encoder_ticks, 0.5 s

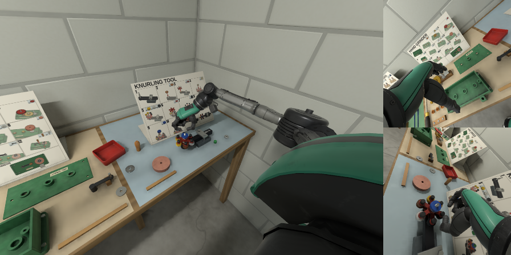R joints 57 63 -52 73 111 -68 -65, 534 -363 941, 3 7 -100, 47 88 8, 13, tips 17 27 107, 17 67 108, 6 43 75, -10 40 66, -21 39 60. L joints 39 61 -14 130 58 -98 41, 439 264 1102, 0 0 -100, -100 0 0, 96, tips 15 12 123, 21 -106 124, 4 -106 125, -13 -107 122, -28 -104 102. Torso joints 299. Base. Head -38 34. Camera 101 -54 1368, 61 -51 -61, -61 -79 4
2697,2769,1451,2875,3312,1272,1305,13,17,27,107,17,67,108,6,43,75,-10,40,66,-21,39,60,2497,2741,1893,3523,2710,938,2511,96,15,12,123,21,-106,124,4,-106,125,-13,-107,122,-28,-104,102,299,0,0,2048,1620,2438

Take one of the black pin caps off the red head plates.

2675,2754,1451,2852,3312,1287,1279,4,17,32,107,18,57,108,6,43,74,-10,40,65,-21,39,60,2496,2741,1894,3523,2710,938,2511,96,15,12,123,21,-106,124,4,-106,125,-13,-107,122,-28,-104,102,299,0,0,2048,1621,2437
